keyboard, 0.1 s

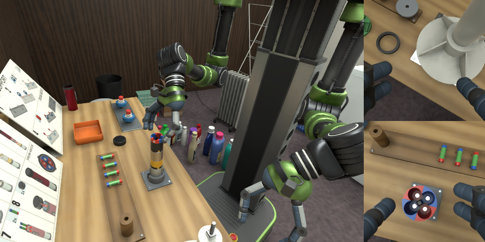R -47 370 528, -36 88 -32, -70 -2 71, 63, tips 0 -41 146, 12 39 147, -12 39 147. L 203 403 246, -33 85 -41, -78 0 62, 69, tips 0 44 146, 12 -43 147, -12 -43 147. Base. Camera 573, 4 52 85, 100 -8 0

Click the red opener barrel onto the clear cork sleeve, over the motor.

R> a15 r5 w13 e2 z3
